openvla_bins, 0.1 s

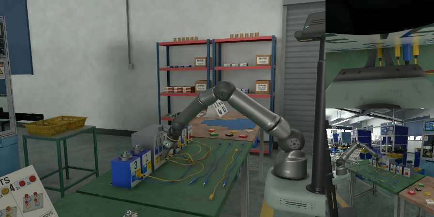R 6 282 1698, -36 88 31, 40 -15 90, 23. Base. Camera 587, -3 -99 -15

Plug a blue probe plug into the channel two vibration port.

132 118 123 128 122 127 54 128 128 128
